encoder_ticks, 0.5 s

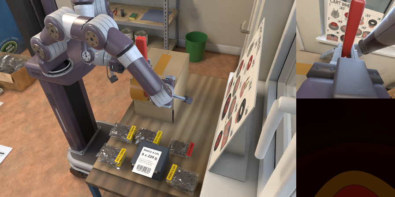R joints 8 48 28 64 -126 -71 -49, 516 -86 208, -10 78 -61, -8 61 79, 94. L joints -65 31 26 98 69 -79 -21, 442 -154 371, 100 2 -2, 2 -100 4, 26. Torso joints 751. Base. Camera 743 -816 896, -30 66 -69, 93 36 -6
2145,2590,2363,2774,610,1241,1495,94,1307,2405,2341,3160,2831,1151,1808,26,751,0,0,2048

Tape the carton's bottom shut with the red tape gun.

2139,2589,2367,2780,595,1268,1506,94,1313,2402,2340,3160,2822,1155,1808,17,749,0,0,2048
